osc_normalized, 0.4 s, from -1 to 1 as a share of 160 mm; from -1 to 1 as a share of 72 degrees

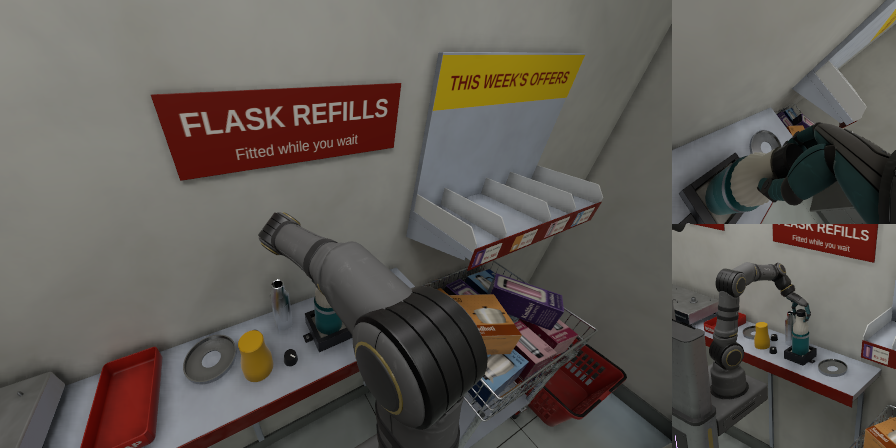R 440 -65 194, 0 0 -100, 16 -99 0, 35, tips 18 16 104, 17 65 105, 2 62 105. Base. Camera 19 119 653, 76 -37 -54, -44 -90 0

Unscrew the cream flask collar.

[-0.001, 0.002, 0.005, 0.002, 0.003, 0.575, 0.52, -0.011, 0.017, -0.006, 0.000, -0.011, -0.006, 0.000, 0.000, 0.000, 0.000, 0.000, 0.000]
